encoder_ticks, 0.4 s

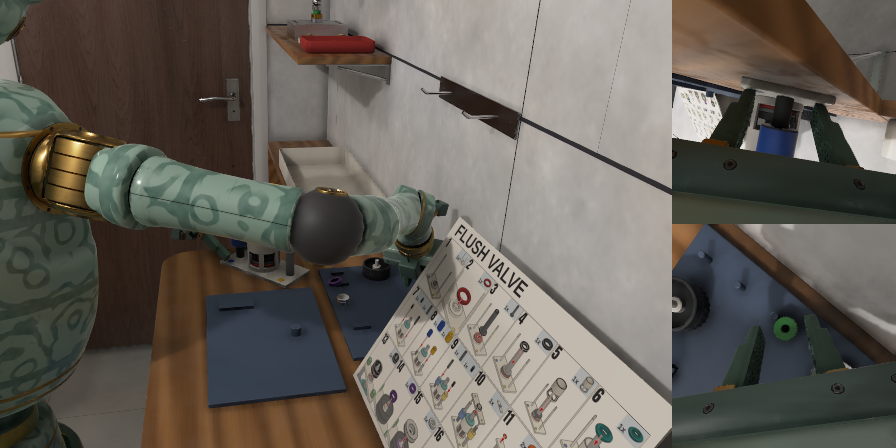R joints 73 82 -81 86 99 -53 -162, 517 -552 48, 49 1 -87, 2 -100 1, 40. L joints 67 11 -81 69 -80 49 -78, 494 -134 22, -9 -86 -51, 99 -10 0, 55. Torso joints 315. Base. Camera -426 -845 594, 82 41 -40, 46 -89 3
2879,2979,1130,3029,3175,1444,209,40,2816,2168,1132,2834,1133,2608,1165,55,315,0,0,2048

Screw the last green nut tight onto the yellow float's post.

2854,2963,1122,3008,3163,1484,193,40,2815,2162,1123,2823,1125,2608,1166,55,314,0,0,2048
